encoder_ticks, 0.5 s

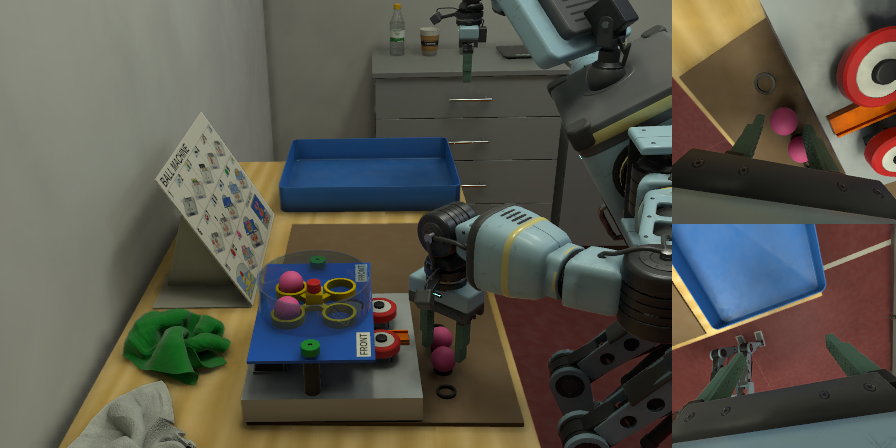R joints 39 119 7 103 122 -97 15, 380 -486 290, 0 0 -100, 0 -100 0, 110. L joints 117 81 -88 121 89 -89 -85, 411 405 58, 0 0 -100, 82 -57 0, 53. Torso joints 347. Base. Camera 413 1374 728, 15 -89 -42, -99 -16 -3
2490,3400,2130,3225,3434,941,2222,110,3385,2973,1043,3420,3055,1041,1078,53,347,0,0,2048

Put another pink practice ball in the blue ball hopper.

2490,3400,2130,3225,3434,941,2222,110,3360,2972,1032,3419,3033,1070,1078,53,347,0,0,2048
